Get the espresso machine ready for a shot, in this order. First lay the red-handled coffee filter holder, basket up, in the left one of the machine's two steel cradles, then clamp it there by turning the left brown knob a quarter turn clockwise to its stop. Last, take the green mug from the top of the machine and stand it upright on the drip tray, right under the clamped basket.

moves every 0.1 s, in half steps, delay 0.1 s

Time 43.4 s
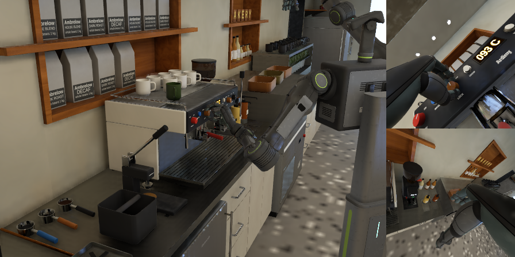C518 R647498841500600500468500595114t518487647i525624648m505625649r485625645l467623622e703505779 L522629723410506542491594467020t525464647i528427649m506425648r488449567l474451561e571637606

L503498499441500530500t490471489
L501498496451500524500t489471488i498513495
R505498491 L502496494461500517500
L500496494476500509500t487472488i498511496
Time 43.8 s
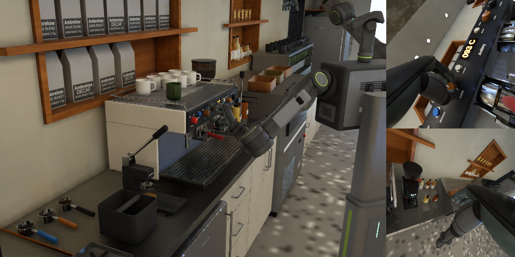C518 R647499841500600500468500595114t518487647i525624648m505625649r485625645l467623622e703505779 L522629724409505541477576440016t526462647i528431647m507425648r488449567l474451561e564621602

Lt486473489i498508497m500514494
hold
Lt485473489m500515494
hold
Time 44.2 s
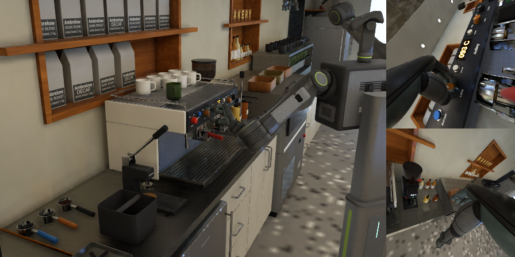C518 R647498841500600500468500595114t518487647i525624648m505625649r485625645l467623622e703505779 L522630724409505541476573436016t526462647i528431647m506425648r488449567l474451561e563618602

L500492492499498502500t483473489
L500492492490498505500
L500492492480498511500
L500492492468500515500
R507500492 L499492491463500518500t496473489i498511496m500514494
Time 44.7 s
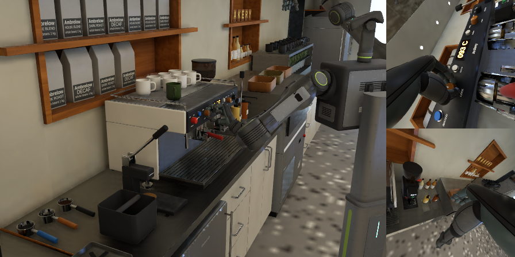C518 R647498841500600500468500595114t518487647i525624648m505625649r485625645l467623622e703505779 L522630724409505541474569432015t526461647i528431647m506425648r488449567l474451561e562615601

L499492491462498520500
L500492492467498517500
L500494492480498511500t490476490i498513495
L500494492490498505500
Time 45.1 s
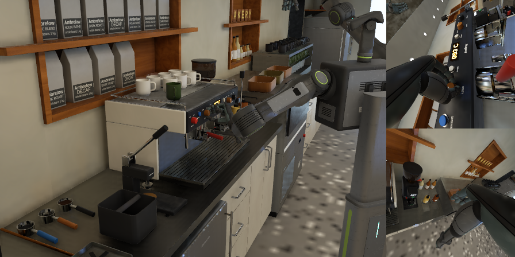C518 R647498841500600500468500595114t518487647i525624648m505625649r485625645l467623622e703505779 L522629723408503540466548419012t532458646i528430648m506426648r488449567l474451561e555599603

Lt490477491i498512496
hold
hold
L500494492515498492500
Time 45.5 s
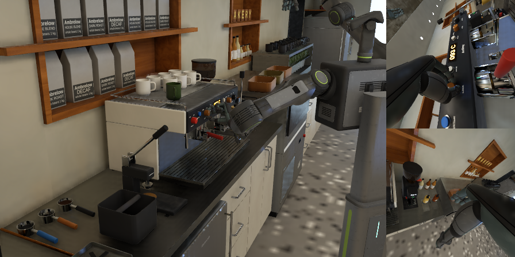C518 R647499841500600500468500595114t518487647i525624648m505625649r485625645l467623622e703505779 L522630723408503540466545418012t532458646i528430648m506426648r488449567l474451561e554599603

L500492492530498484500
L500492492552498474500
L500492492566498468500
L500494492579498462500
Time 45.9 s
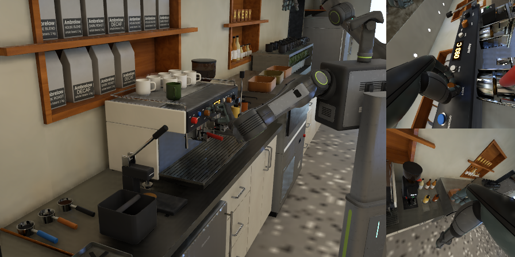C518 R647499841500600500468500595114t518487647i525624648m505625649r485625645l467623622e703505779 L522629723409504541471563428012t532458646i528430648m506426648r488449567l474451561e558607602

L500494492584498457500
L500496492587498456500
L499496491589498454500
L499498491589498456500
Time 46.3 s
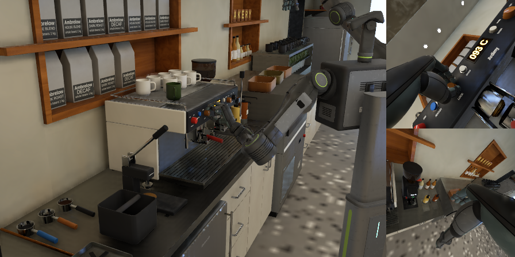C518 R647498841500600500468500595114t518487647i525624648m505625649r485625645l467623622e703505779 L522629724410507544495597474012t531458646i528430648m506426648r488449567l474451561e573639607

L499498489586498458500
L499500489581498460500t493476490
L497500489577498461500t497474490i498509497
L496500486569498465500
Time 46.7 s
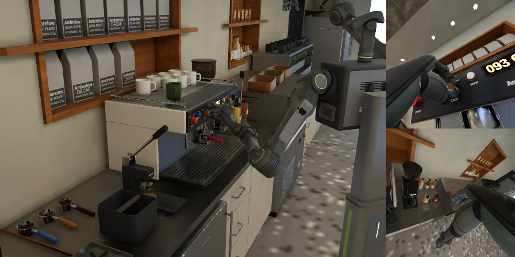C518 R648499842500600500468500595114t518487647i525624648m505625649r485625645l467623622e703505779 L523628724412506547518596522014t524460647i528434647m507423649r488449567l474451561e581656618

L496502484560498468500t502473489i498506498m499517493
L495506484538498478500t498478491i499507498m499522492
R500500492 L494510486521498488500t494483493i499510497m499518494
hold
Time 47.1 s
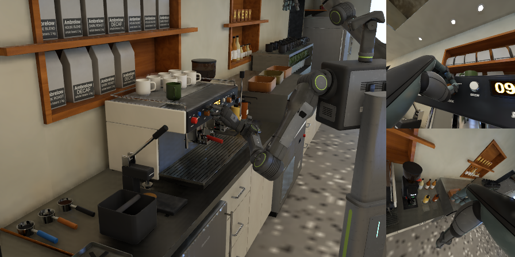C518 R648498841500600500468500595114t518487647i525624648m505625649r485625645l467623622e703505779 L523627724413504549530584545001t529450644i527437647m508425649r488449567l474451561e583661624

Lt493481492i498511496m499519493
Lt494480491m499520492
Lt496481492m499519492
Lt494491496i499502498m498512494r500501502l501501502
Lt491510502i500489501m499499498r500501505l501501504
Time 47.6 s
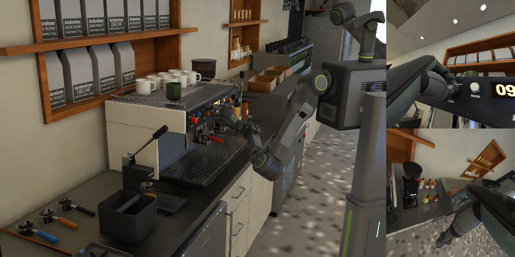C518 R648499841500600500468500595114t518487647i525624648m505625649r485625645l467623622e703505779 L523627724413504549530584546001t529450644i528437647m509425650r488449567l474451561e583662625

Lt489524504i502480502m499489500r500502510l501503507
L495510490t488526504i501485502m499488500r500501505l501502507
Lt486525502i500486500m499490500r500500502
Lt494510500i499493500m500497500r500500502
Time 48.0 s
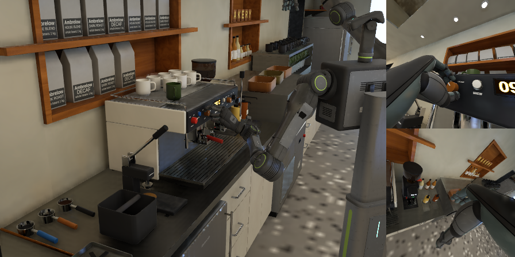C518 R647499841500600500468500595114t518487647i525624648m505625649r485625645l467623622e703505779 L521629722412505548531583546039t519473648i529419649m507414649r488451575l475454569e583662624

R511500499 L506496500t499500500l500500502
R515500500 L512496502i500498500r500500502
R513500500 L525496493t502497500i500499500r500501502
R508500496 L541500483501498498500t501498500i500500501
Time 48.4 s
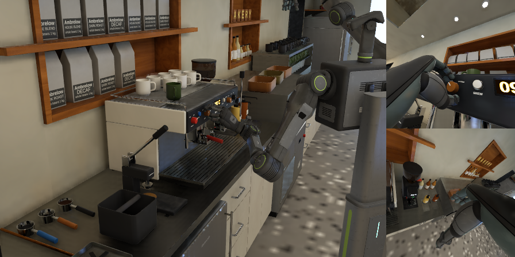C518 R647498841500600500468500595114t518487647i525624648m505625649r485625645l467623622e703505779 L522629723413505548531583547046t517477648i528413649m508413649r488451577l474454571e584662625

R502500492 L550514480501492490500i500501500
L555530486502484480500i500501500
L554548500502474467500
L550564513502468459500t500498500i500502500m500502500
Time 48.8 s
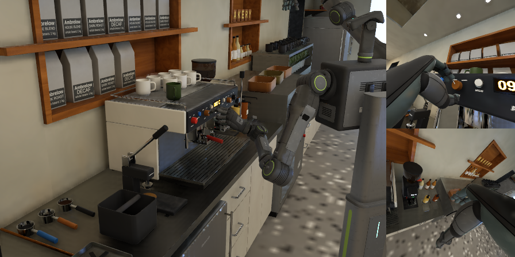C518 R647498840500600500468500595114t518487647i525624648m505625649r485625645l467623622e703505779 L531634719410515541535579550044t518475648i528414649m508413649r488452578l474454571e599673630

L541576523502462453500t500497500
L532582527501460448500t501492499i500504499m500504499r500500498l501500498
L521582525502460446500t500499500i500501500m500501500r500500501l501500500
L512578523503462449500m500501500r500500501
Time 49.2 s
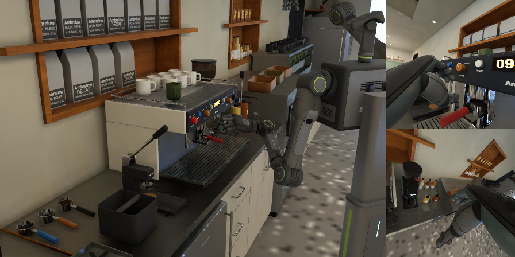C518 R648499841500600500468500595114t518487647i525624648m505625649r485625645l467623622e703505779 L537647723410538522543568559036t518470648i528417649m508416649r488452577l475454570e612682647

L504568514503468457500t500502500l500500501
L498560506500474465500
L492550498499480475500
L492540493499486483500t500499500i500502500m500501500
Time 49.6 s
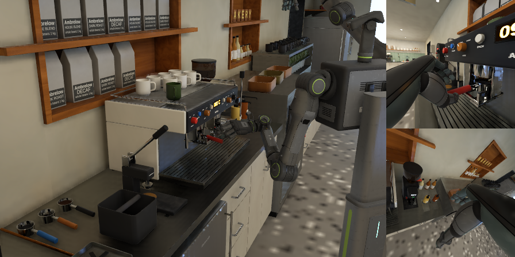C518 R647498841500600500468500595114t518487647i525624648m505625649r485625645l467623622e703505779 L537661724420559507547556569038t518472648i528416649m508416649r488452579l475454571e612685664

L494524492t500496500i500505500m500505500
Lt500492500i500508500m500508500
L501500496501500498500t500490500i500510500m500510500
L503498499t500490500i500505500m500510500
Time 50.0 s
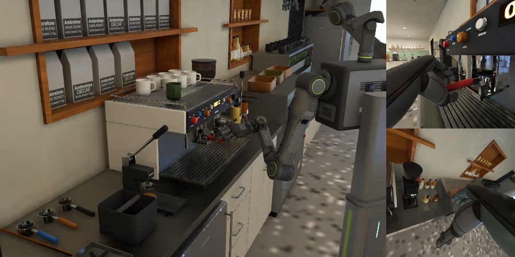C518 R647498841500600500468500595114t518487647i525624648m505625649r485625645l467623622e703505779 L536666723423564503547553570026t518466648i528423649m508423649r488452579l475454571e608684665

Lt500501500i500505500m500505500
Lt500497499i499504499m500502499
Lt501484495i498509497m499506496r500500497l501499497
Lt503472490i498513495m499511494r500500496
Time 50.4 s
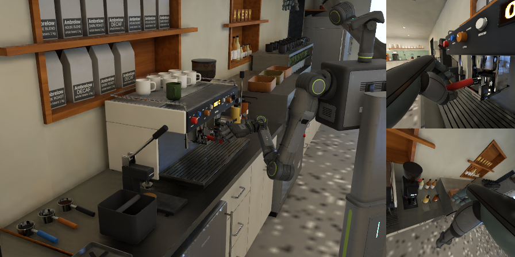C518 R647498841500600500468500595114t518487647i525624648m505625649r485625645l467623622e703505779 L536666723423564503547553571017t518463648i528428649m507429648r488452578l475454570e608684665

Lt503471489i498514495m499512495l501499497
Lt503471489i498515495m500513495r500500497l501500497
R508500496 Lr500500497l501500497
Lt503472489m499512494r500500497l500500497
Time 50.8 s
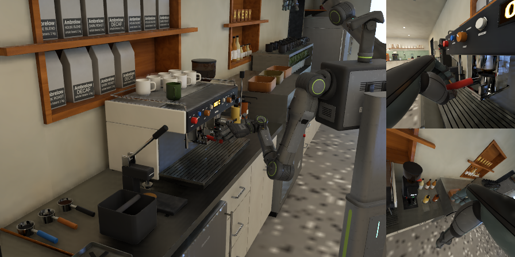C518 R647498841500600500468500595114t518487647i525624648m505625649r485625645l467623622e703505779 L536666723423564503547553571015t518461647i528428649m508429649r488452574l475453567e608684665

Lt502474490i497514495m499511495r500499497l500500497
Lt502475491i498513495r500499497
Lt502476492m499510496r500499497l500499497
L503496497t502477492i498512496r500499497
L505496485t502478492m499509496
